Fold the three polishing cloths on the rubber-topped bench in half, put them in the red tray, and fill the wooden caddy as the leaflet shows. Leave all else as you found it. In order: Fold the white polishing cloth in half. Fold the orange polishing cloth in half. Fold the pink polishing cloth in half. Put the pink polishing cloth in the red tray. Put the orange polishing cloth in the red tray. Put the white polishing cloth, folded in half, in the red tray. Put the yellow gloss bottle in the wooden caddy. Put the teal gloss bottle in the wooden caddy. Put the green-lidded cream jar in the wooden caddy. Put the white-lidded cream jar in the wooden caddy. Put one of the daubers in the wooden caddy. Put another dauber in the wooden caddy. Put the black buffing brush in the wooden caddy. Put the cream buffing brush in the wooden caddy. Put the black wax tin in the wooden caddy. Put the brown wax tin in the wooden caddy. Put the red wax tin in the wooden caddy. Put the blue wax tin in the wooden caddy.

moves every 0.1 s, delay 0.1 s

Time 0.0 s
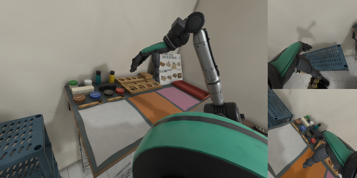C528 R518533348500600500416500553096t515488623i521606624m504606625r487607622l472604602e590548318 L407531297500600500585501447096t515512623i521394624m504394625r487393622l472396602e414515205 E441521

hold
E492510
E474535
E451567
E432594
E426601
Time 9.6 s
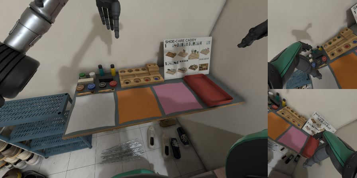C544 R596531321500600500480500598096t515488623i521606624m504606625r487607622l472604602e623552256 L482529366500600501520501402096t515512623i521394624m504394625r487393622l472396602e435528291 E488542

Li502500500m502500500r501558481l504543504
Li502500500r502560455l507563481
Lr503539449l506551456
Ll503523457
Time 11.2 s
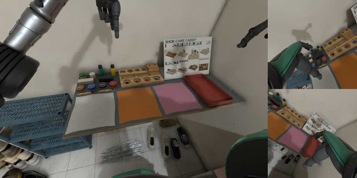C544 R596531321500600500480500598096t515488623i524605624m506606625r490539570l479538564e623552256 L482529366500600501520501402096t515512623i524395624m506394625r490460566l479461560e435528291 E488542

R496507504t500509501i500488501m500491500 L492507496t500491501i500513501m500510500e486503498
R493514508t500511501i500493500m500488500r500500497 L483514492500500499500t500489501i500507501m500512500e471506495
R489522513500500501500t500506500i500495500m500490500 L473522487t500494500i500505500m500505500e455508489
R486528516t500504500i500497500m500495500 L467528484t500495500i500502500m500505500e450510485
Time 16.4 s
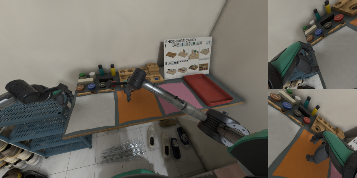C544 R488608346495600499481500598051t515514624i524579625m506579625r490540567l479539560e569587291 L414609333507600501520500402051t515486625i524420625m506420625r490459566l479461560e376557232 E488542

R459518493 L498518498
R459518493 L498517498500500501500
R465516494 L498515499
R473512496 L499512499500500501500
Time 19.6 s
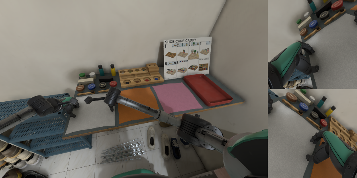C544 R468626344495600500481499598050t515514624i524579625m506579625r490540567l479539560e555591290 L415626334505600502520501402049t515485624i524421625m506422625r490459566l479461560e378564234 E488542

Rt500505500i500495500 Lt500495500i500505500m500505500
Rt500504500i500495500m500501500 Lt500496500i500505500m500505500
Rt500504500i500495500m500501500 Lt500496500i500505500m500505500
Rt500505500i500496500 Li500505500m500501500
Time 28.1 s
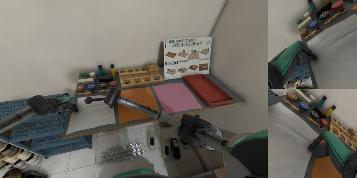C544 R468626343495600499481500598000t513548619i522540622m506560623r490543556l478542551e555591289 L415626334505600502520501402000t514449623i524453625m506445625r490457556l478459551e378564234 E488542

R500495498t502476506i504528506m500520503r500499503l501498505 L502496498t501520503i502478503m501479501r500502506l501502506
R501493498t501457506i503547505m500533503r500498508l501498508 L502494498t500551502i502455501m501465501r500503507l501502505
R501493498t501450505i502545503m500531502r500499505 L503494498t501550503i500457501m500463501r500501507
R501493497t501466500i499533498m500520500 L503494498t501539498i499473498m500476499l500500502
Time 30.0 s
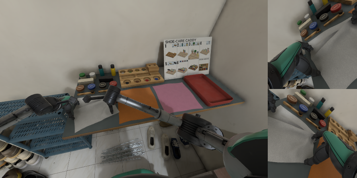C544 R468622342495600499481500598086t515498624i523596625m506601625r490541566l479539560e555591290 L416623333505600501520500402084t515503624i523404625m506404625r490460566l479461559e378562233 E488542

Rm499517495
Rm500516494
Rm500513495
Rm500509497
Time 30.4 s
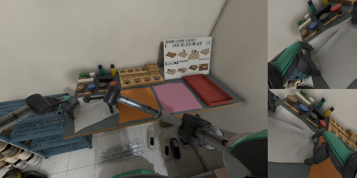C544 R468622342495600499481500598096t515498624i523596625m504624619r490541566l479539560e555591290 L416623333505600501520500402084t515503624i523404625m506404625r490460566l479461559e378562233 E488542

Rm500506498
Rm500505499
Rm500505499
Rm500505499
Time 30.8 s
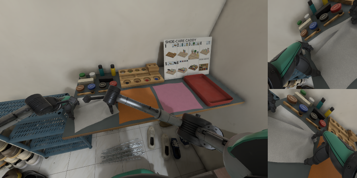C544 R468622342495600499481500598096t515498624i523596625m504634616r490541566l479539560e555591290 L416623333505600501520500402084t515503624i523404625m506404625r490460566l479461559e378562233 E488542

Rm500505498
Rm500505498
R501499499 L501499499
R501497498m500501499 L501497498
R501494495 L502494497
R501492493 L502492495
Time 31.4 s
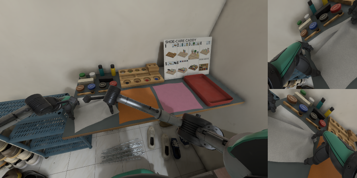C544 R468622341495600499481500598096t515498624i523596625m504639614r490541566l479539560e555591290 L416622332505600501520500402084t515503624i523404625m506404625r490460566l479461559e377562233 E488542

R502491491 L503491495
R502491491 L504490494
R502490491 L504490495
R502490492 L504490494
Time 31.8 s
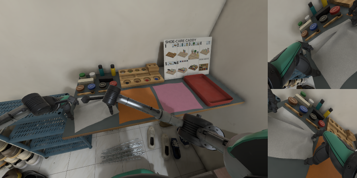C544 R469619338495600499481500598096t515498624i523596625m504639614r490541566l479539560e556591289 L417619330505600501520500402084t515503624i523404625m506404625r490460566l479461559e377561232 E488542

R502491493 L503492495
R501493494 L503493496
R501496496 L501496498
L501498499
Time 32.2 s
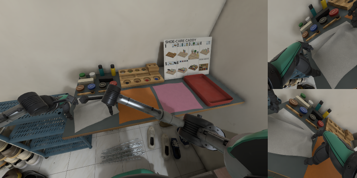C544 R469615335495600499481500598096t515498624i523596625m504639614r490541566l479539560e556591289 L419615328505600501520500402084t515503624i523404625m506404625r490460566l479461559e376559230 E488542

L500499499
hold
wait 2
Lt500501500i499498500m499506499
Lt500504500i496495500m498527492
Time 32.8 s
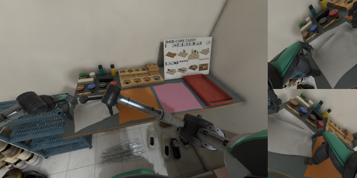C544 R470615335495600499481500598096t515498624i523596625m504639614r490541566l479539560e556591289 L419615328505600501520500402084t515503624i523404625m506404625r490460566l479461559e376559230 E488542

Lt501507500i494492499m499547471
Lt500508499i493493498m501544455
hold
Lt500502499
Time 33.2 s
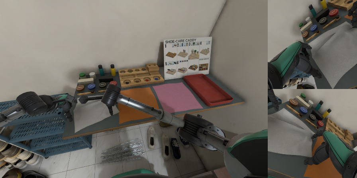C544 R469615335495600499481500598096t515498624i523596625m504639614r490541566l479539560e556591289 L419615328505600501520500402071t515511623i516395624m506456583r490460566l479461559e376559230 E488542

Lm500502493
Lm500500495
hold
hold
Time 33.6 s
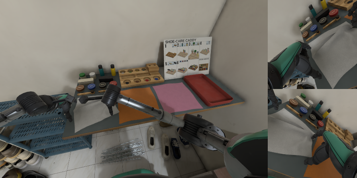C544 R469615335495600499481500598096t515498624i523596625m504639614r490541566l479539560e556591289 L419615328505600501520500402072t515512623i515395623m506457575r490460566l479461559e376559230 E488542

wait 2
Rt500499500i499502500m500496503
Rt500496500i497504500m499466512
Rt500493499i494507499m500424499
Rt500492499i493507499m502414465
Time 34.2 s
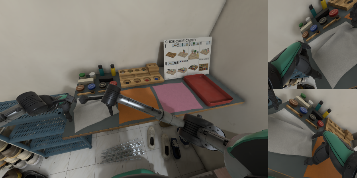C544 R469615335495600499481500598093t515494624i520600625m503602625r490541566l479539560e556591289 L419615328505600501520500402072t515512623i515395623m506457575r490460566l479461559e376559230 E488542

Ri495505499m503441451
Rm502479461
hold
hold
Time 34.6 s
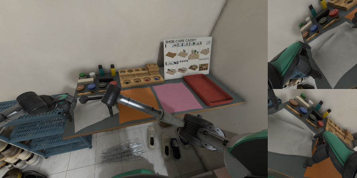C544 R469615335495600499481500598072t515488623i515605624m506544575r490541566l479539560e556591289 L419615328505600501520500402072t515512623i515395623m506457575r490460566l479461559e376559230 E488542

hold
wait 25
R501500500500498501500t501501500i500499500 L503500495500498500500t500494502i500506502
R502501500500496501500t500506501i499493501 L506501489500496499500t500487502i500514502
R504503501499493501500t500512501i499489501 L510502481500493499500t500483501i500518501
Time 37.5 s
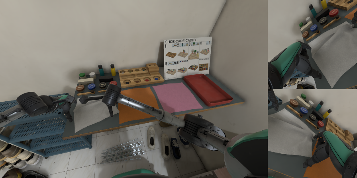C544 R470615335495600499479500598070t515489623i515604624m506544575r490541566l479539560e557591289 L420615327505600501521500402068t515509624i515398624m506457575r490460566l479461559e376559230 E488542

R505503501499491501500t500515501i500486501 L512503476500492499500i500513500
R505504501499491502500t500513500i500486500 L512504475500491499500t500490500i500511500
R505504501500491502500t500512500i500487500 L511505477500490498500t500494500
R504505501500490502500t500503500i500498500 L510505481500490498500t500493500i500506500
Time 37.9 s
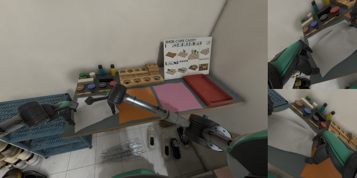C544 R471616335493600497468500595045t515505624i515587625m506544575r490541566l479539560e561591289 L424616318507600503532500405042t515493624i515416625m506457575r490460566l479461559e375558226 E488542

R503505501499490502500t500514500i501489500m500500498r500500499l500500499 L508505484500491499500
R503506501499491502500t500502500i500497500m500500499r500499500l501500500 L506505487500491499500t500496500
R502506501499491502500t500503500i500496500m500500501 L505505491501491499500t500498500i500504500
R501506501500493501500t500507499i500491499m500499500 L503506495500493499500t501491499i501511499m500500497r500500498l500500498
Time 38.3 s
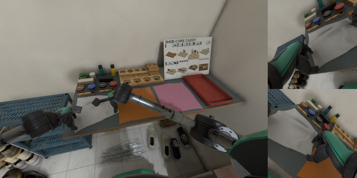C544 R472619336491600496456500590032t515514625i515579625m506544573r490540566l479539559e566591288 L427619312509600504545500411034t515487624i515420625m506457575r490460566l479461559e375559225 E488542

R500506500500496501500t500501500i500501500m500500501 L501507498500496499500t500499500i500501500m500500499r499500500l500501500
R500507500i500502500 L500507500i500497500l500500501
R501508500r500501500 L500508500m500500502r500500501l500500501
R500508500 L500508500m500500501
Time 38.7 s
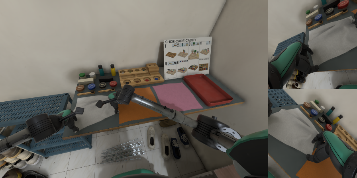C544 R473622336490599495451500587032t515515624i515579625m506544574r490540566l479539560e568591287 L427622311509599505549500413031t515485624i515422625m506457574r490460566l479461560e376562225 E488542

R500508499 L500508500
R500506499 L500506500
R500505500 L500505500
hold
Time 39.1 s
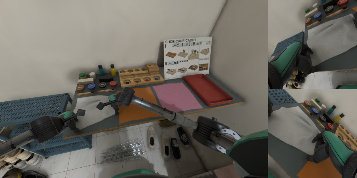C544 R473624336490599495451500587032t515514625i515579625m506544575r490540566l479539560e568592287 L427624311509599505549500413032t515485624i516421625m506457574r490460566l479461559e377563225 E488542

hold
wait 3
R500501500 L500501500
R500503500e502498502 L500503500
R500505500 L500505500
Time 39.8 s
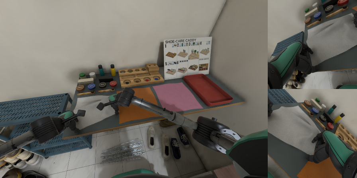C544 R472625336490599495451500587032t515514624i515579625m506544575r490540566l479539560e569591287 L427625311509599505549500413032t515485624i516421625m506457574r490460566l479461559e377563225 E488542

R501504500 L500504499
L500502499
L500502499i499499500
hold
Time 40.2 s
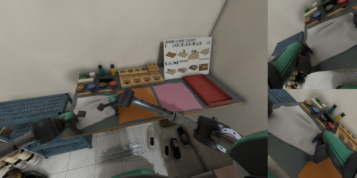C544 R472626336490599495451499587032t515515624i515580625m506544575r490540566l479539560e569591287 L427626311509599506549501413032t515485624i515421625m506457574r490460566l479461559e377563225 E488542

Li499499501
hold
Rt500507500i500495500 Lt500494500i500505500
Rt500512500i500489500 Lt500488500i500511500
Rt500513500i500488500 Lt500488500i500513500
Rt500508500 Lt500500499i500505500
Rt501511497i502488497m500500499r500500499l500500499 Lt501490498i502515497m500500499r500500499l500500499
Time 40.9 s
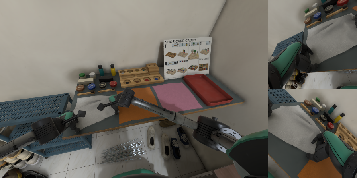C544 R472626336490599495451499587021t515523625i515574626m506544575r490540566l479539560e569591287 L427626312509599506549501413021t515476625i514424626m506457574r490460566l479461559e377563225 E488542

Rt502525491i504472491m500500497r500500497l500500497 Lt502475492i504530491m500500497r500500497l500500497
Rt504537483i506462483 Lt504461485i506542483l501500497
Rt503530486i504472486m500500497r500500497 Lt504468485i506532484m500500497r500500497
Rt503521491i503481492m500500497r500500497l500500498 Lt499514505i498487505m500500502r500500502l500500502
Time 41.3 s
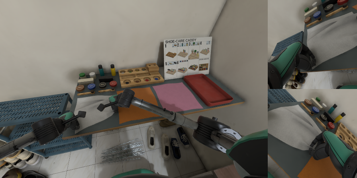C544 R473626336490599495451500587000t516540620i518554621m506544572r490540563l479539557e569591287 L427627311509599505549500413000t516457619i518448620m506457571r490460563l479461557e377563225 E488542

Rt502516494i502486495m500500497l500500498 Lr500500502l500500502
Rt501512496i501489497m500500497r500500497l501501498
R500500500t501508498i501493498m500500497r500500497l501501498 Lt499510502i498491502m500500502r500500501l500500501
Rt500505499i500496499m500500497l500501498 Lt499508501i498492501m500500501l500500501
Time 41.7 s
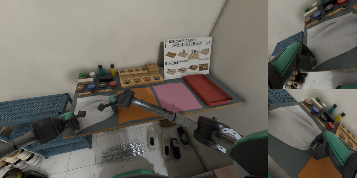C544 R473626336490599495451500587000t516540621i517555622m506544568r490540560l479540555e569591287 L427626311509599505549500413005t515467624i516439624m506457574r490460565l479461558e377563225 E488542

Rt500502500i500498500m500500497r500501497l500500498
Rm500500497l500500498 Lt500506501i499493501
Rt501508498i501493498m500501498r499501499l500501499
Rt501510497i501490497m500501498r499501499l500501499 Lt500505501i499494501
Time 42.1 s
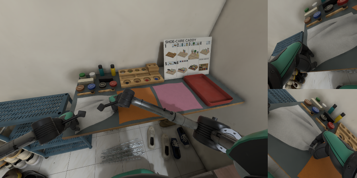C544 R472626336490599495451500587000t516540622i517555623m506544565r491541557l479540552e569591287 L427626311509599505549500413010t515471624i515436625m507457575r490460566l479461559e377563225 E488542

Rt501511496 Li499494502
Rt501511496i501489496r500501499
Rt501512496i502489496r500502499 Lt500504501
Li499494501
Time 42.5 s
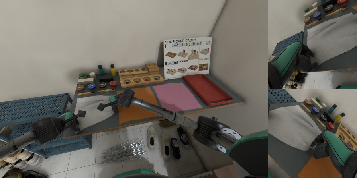C544 R472626336490599495451500587000t515540623i517554624m506545563r490542556l478541551e569591287 L427626311509599506549500413014t515475625i515435626m507457574r490460566l479461559e377563225 E488542

Lt500501501
Rt501513495 L499501500t500507500i499488500
L499499500t500513500i499480500
L500496501t500521499i500475499
L500493501t500520499i501473497
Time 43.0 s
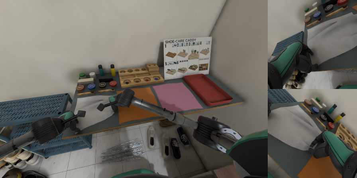C544 R472626336490599495451500587000t515540623i517554624m506545563r490543556l478541551e569591287 L427625311509599505549500413035t515486625i514417626m506457574r490460566l479461559e377563225 E488542

L501493502t500515499i501484498
L501496504t500507500i500496500
L501499506i500504501
L501500507i500505501
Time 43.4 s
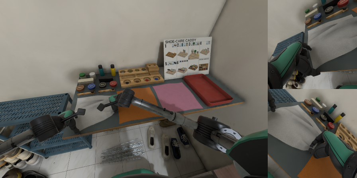C544 R472626336490599495451500587000t516540623i517554624m506545563r490543556l478541551e569591287 L427624312509599505549500413056t515500624i515403624m506457574r490460566l479461559e377563225 E488542

L501500505i500503501
L501499503
hold
hold
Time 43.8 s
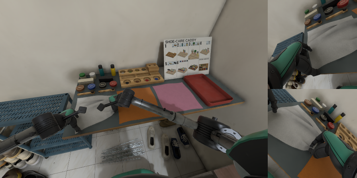C544 R472626336490599495451500587000t516540623i517554624m506545563r490543556l478541551e569591287 L428623314509599505549500413054t515500624i515407625m506457574r490460566l479461559e377564227 E488542

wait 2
L500501500e499497502
L500503500
L499504500
L500505500
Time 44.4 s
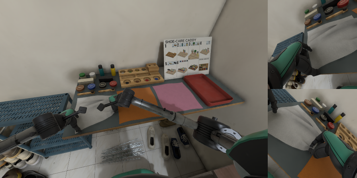C544 R472626336490599495451500587000t516540623i517554624m506545563r490543556l478541551e569591287 L428624314509599505549500413054t515500624i515407626m506457574r490460566l479461559e377564227 E488542

L500505500
L501505500
L500504500
L500503500
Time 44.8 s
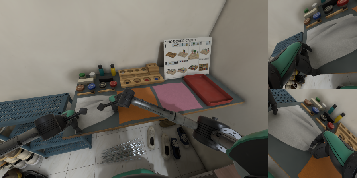C544 R472626336490599495451500587000t516540623i517554624m506545563r490543556l478541551e569591287 L428626314509599505549500413054t515500624i515407625m506457574r490460566l479461559e377564227 E488542

hold
hold
Lt500495500i500505500
Lt500489500i500511500
Lt500489500i500512500
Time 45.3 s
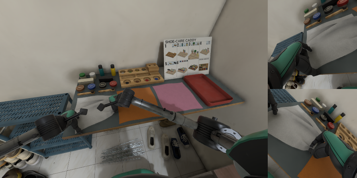C544 R472626336490599495451500587000t516540623i517554624m506545563r490543556l478541551e569591287 L428626314509599506549501413051t515498625i515408625m506457574r490460566l479461559e377564227 E488542

Lt500494500i500507500
Lt500497500i501506500m500500499
Lt500492500i501511500m500500497r500500497l500500498
Lt501491499i501513500l501500497
